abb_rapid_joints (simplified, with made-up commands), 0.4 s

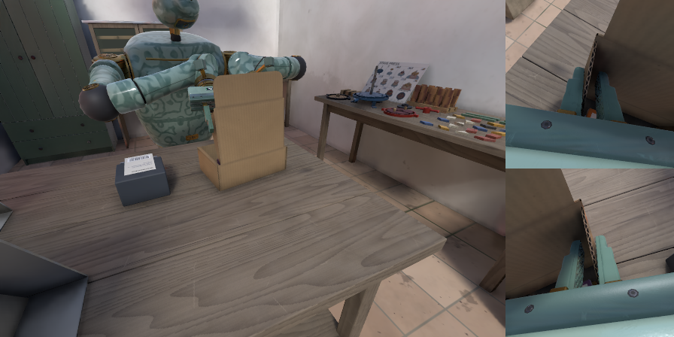R joints 96 17 -76 111 90 -148 149, 606 -72 177, 76 -23 -61, -28 -96 1, 16. L joints 105 31 -84 117 79 -119 130, 618 121 175, 78 12 -62, 16 -99 1, 15. Torso joints 171. Base. Camera 1139 -308 365, -73 48 -48, 55 83 -1
T_ROB_R: MoveAbsJ [96.4,17.1,-75.7,110.8,89.7,-148.1,149.3], v10, fine, tool0;
T_ROB_R: g_MoveTo 16.2;
T_ROB_L: MoveAbsJ [104.7,31.5,-84.3,117.3,78.7,-119.2,130.2], v10, fine, tool0;
T_ROB_L: g_MoveTo 15.4;
Set_torso [171.4];
Set_base [0.0,0.0,0.0];

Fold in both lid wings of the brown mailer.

T_ROB_R: MoveAbsJ [98.4,21.6,-77.4,121.9,85.4,-140.6,142.2], v150, fine, tool0;
T_ROB_R: g_MoveTo 37.0;
T_ROB_L: MoveAbsJ [103.9,38.5,-82.5,128.7,74.6,-114.0,122.8], v150, fine, tool0;
T_ROB_L: g_MoveTo 39.1;
Set_base [0.1,-0.1,0.0];
